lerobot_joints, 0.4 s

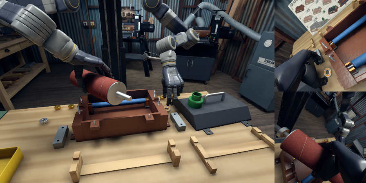R joints 35 81 -94 74 123 -81 -97, 455 -92 169, 2 10 -99, -63 78 6, 66, tips 16 9 125, 21 90 127, 4 89 125, -13 90 121, -28 99 105. L joints 78 49 -113 114 16 -64 51, 432 204 63, 0 0 -100, -100 1 0, 47, tips 15 -16 124, 24 -77 125, 6 -78 125, -10 -40 66, -22 -39 60. Torso joints 678. Base. Camera 936 -27 397, -86 16 -48, 19 98 0
{"right_j1.pos": 35.0, "right_j2.pos": 80.8, "right_j3.pos": -94.1, "right_j4.pos": 73.8, "right_j5.pos": 123.3, "right_j6.pos": -80.9, "right_j7.pos": -96.8, "right_grip.pos": 69, "right_thumb_x.pos": 16.2, "right_thumb_y.pos": 9.0, "right_thumb_z.pos": 124.7, "right_index_x.pos": 21.2, "right_index_y.pos": 90.2, "right_index_z.pos": 126.7, "right_middle_x.pos": 4.4, "right_middle_y.pos": 89.4, "right_middle_z.pos": 125.4, "right_ring_x.pos": -12.8, "right_ring_y.pos": 89.7, "right_ring_z.pos": 121.1, "right_little_x.pos": -27.9, "right_little_y.pos": 99.3, "right_little_z.pos": 105.0, "left_j1.pos": 77.9, "left_j2.pos": 49.1, "left_j3.pos": -113.0, "left_j4.pos": 113.7, "left_j5.pos": 16.0, "left_j6.pos": -63.9, "left_j7.pos": 50.7, "left_grip.pos": 49, "left_thumb_x.pos": 15.1, "left_thumb_y.pos": -15.5, "left_thumb_z.pos": 124.3, "left_index_x.pos": 23.7, "left_index_y.pos": -77.3, "left_index_z.pos": 125.2, "left_middle_x.pos": 6.5, "left_middle_y.pos": -77.9, "left_middle_z.pos": 125.1, "left_ring_x.pos": -9.7, "left_ring_y.pos": -40.2, "left_ring_z.pos": 65.9, "left_little_x.pos": -21.6, "left_little_y.pos": -39.3, "left_little_z.pos": 59.9, "t1.pos": 678.5, "forward.pos": 0.0, "left.pos": 0.0, "turn_left.pos": 0.0}

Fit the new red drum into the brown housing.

{"right_j1.pos": 22.6, "right_j2.pos": 82.5, "right_j3.pos": -93.4, "right_j4.pos": 61.7, "right_j5.pos": 121.0, "right_j6.pos": -100.9, "right_j7.pos": -133.7, "right_grip.pos": 53, "right_thumb_x.pos": 17.9, "right_thumb_y.pos": 59.3, "right_thumb_z.pos": 109.5, "right_index_x.pos": 20.5, "right_index_y.pos": 68.7, "right_index_z.pos": 126.0, "right_middle_x.pos": 5.1, "right_middle_y.pos": 68.8, "right_middle_z.pos": 121.6, "right_ring_x.pos": -11.8, "right_ring_y.pos": 79.7, "right_ring_z.pos": 121.1, "right_little_x.pos": -27.9, "right_little_y.pos": 99.5, "right_little_z.pos": 104.9, "left_j1.pos": 79.1, "left_j2.pos": 47.8, "left_j3.pos": -115.6, "left_j4.pos": 111.4, "left_j5.pos": 13.7, "left_j6.pos": -61.0, "left_j7.pos": 51.2, "left_grip.pos": 49, "left_thumb_x.pos": 15.2, "left_thumb_y.pos": -15.6, "left_thumb_z.pos": 124.3, "left_index_x.pos": 23.6, "left_index_y.pos": -77.2, "left_index_z.pos": 125.2, "left_middle_x.pos": 6.4, "left_middle_y.pos": -77.7, "left_middle_z.pos": 125.0, "left_ring_x.pos": -9.7, "left_ring_y.pos": -40.2, "left_ring_z.pos": 66.0, "left_little_x.pos": -21.5, "left_little_y.pos": -39.3, "left_little_z.pos": 60.0, "t1.pos": 677.3, "forward.pos": -0.1, "left.pos": 0.0, "turn_left.pos": 0.0}
